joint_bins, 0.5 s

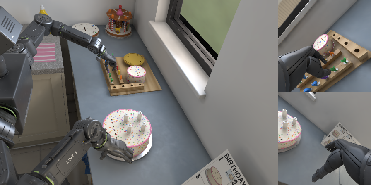R joints 129 72 -118 130 72 -69 61, 462 -259 1132, 0 0 -100, 100 0 0, 81, tips 13 -10 103, 18 89 104, 3 90 105, -11 90 102, -24 88 86. L joints 106 84 -123 100 67 -40 36, 505 466 979, 0 0 -100, -99 -13 0, 11, tips 12 -23 104, 12 -56 105, 5 -37 63, -8 -34 56, -18 -33 50. Torso joints 781. Base. Camera 371 -753 1909, 20 72 -67, 98 -16 12

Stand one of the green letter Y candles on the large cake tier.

128 128 128 128 128 128 128 255 128 128 128 128 128 128 128 128 128 128 128 128 128 128 128 111 120 122 123 108 146 151 18 128 125 128 128 131 128 128 128 127 128 128 127 128 128 128 128 128 128 128
